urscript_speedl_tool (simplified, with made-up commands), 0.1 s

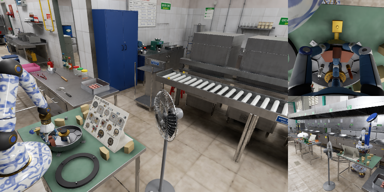R -639 800 889, -7 100 -6, -33 3 94, 43, tips 0 -27 146, 24 15 146, -29 17 147. Base. Camera 880, 1 44 90, 100 -3 0

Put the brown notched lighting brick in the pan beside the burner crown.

speedl(in_tool([0.004, -0.005, 0.000, 0.00, 0.00, 0.00]), a=5)
rq_move(203)
set_thumb([0.005, -0.024, 0.010])
set_index([0.026, -0.003, 0.007])
set_middle([-0.069, 0.046, 0.032])
set_base([0.000, 0.000, 0.00])
